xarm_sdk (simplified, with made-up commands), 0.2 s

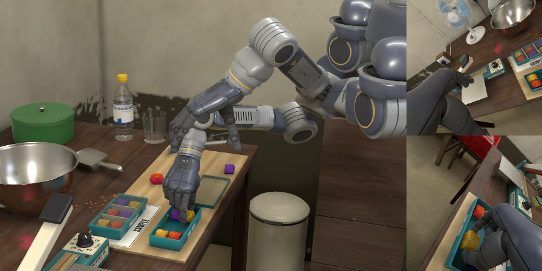R 459 -96 43, 0 0 -100, 24 97 0, 20, tips 16 22 125, 16 70 125, 7 45 63, -11 43 56, -22 42 51. L 402 136 325, 0 0 -100, -100 0 0, 96, tips 15 12 123, 21 -106 124, 4 -106 125, -13 -107 122, -28 -104 102. Camera 340 1257 793, 6 -93 -37, -100 -7 2
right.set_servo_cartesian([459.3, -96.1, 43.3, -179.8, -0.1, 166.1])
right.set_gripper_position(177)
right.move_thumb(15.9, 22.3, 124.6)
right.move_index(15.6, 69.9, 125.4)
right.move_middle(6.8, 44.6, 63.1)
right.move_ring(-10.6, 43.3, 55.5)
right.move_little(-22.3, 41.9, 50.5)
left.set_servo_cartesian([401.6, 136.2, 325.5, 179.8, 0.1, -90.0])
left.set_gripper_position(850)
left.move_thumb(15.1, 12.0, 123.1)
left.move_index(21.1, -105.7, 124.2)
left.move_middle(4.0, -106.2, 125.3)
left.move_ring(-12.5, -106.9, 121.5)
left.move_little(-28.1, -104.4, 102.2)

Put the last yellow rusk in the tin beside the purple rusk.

right.set_servo_cartesian([459.3, -96.7, 32.7, -179.8, 0.0, 166.2])
right.set_gripper_position(44)
right.move_thumb(17.0, 34.4, 122.4)
right.move_index(16.2, 58.6, 123.4)
right.move_middle(6.8, 44.7, 63.1)
right.move_ring(-10.8, 43.6, 55.4)
right.move_little(-21.8, 41.9, 50.4)
left.set_servo_cartesian([401.5, 136.3, 325.5, 179.9, 0.1, -90.0])
